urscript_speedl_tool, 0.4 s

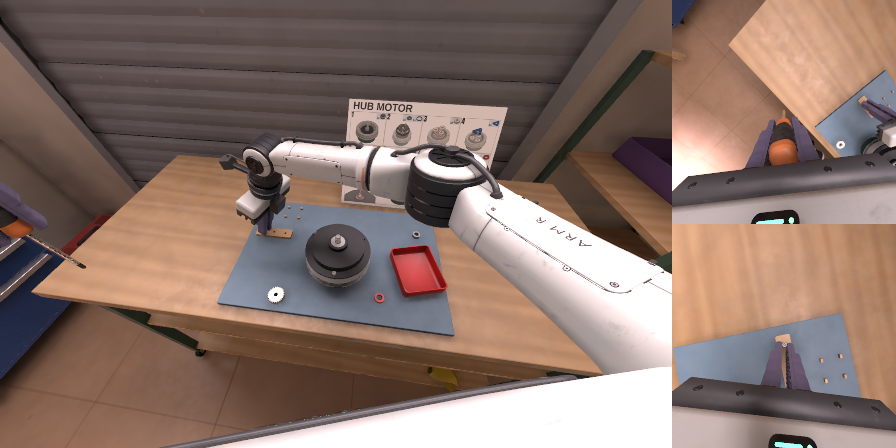R -196 472 396, -26 96 13, 46 0 89, 8. L -445 238 201, 0 100 0, 67 0 74, 29. Base. Head -8 49. Camera 510, 0 75 66, 100 0 0

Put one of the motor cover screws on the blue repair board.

speedl(in_tool([-0.001, 0.000, 0.005, 0.00, 0.00, 0.00]), a=5) # right
rq_move(215) # right
speedl(in_tool([0.000, 0.000, 0.000, 0.00, 0.00, 0.00]), a=5) # left
rq_move(255) # left
set_base([0.000, 0.000, 0.000])
set_head([0.00, 0.00])
